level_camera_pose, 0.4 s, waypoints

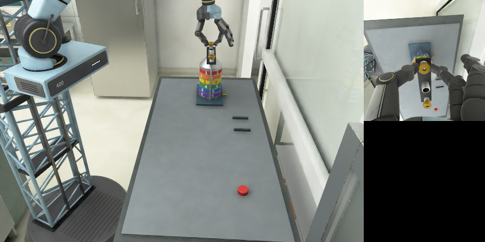R 134 527 1425, 11 99 -3, 98 -11 -19, 21, tips 0 -23 175, 30 94 176, 0 21 178, -30 95 176. Base. Camera 787, -1 57 82, 100 1 0
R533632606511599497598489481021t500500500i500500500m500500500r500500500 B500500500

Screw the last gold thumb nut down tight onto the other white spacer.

R534632606511599495595488470006t500527487m500457476
